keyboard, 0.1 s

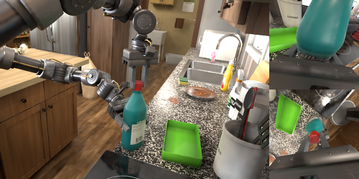R 33 245 665, 1 100 0, -88 1 -48, 35. L 41 403 656, 62 34 -71, -76 1 -65, 87. Camera 500, 3 37 93, 100 -8 0

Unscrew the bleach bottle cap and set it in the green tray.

R> f1 q12 x34 L> x10
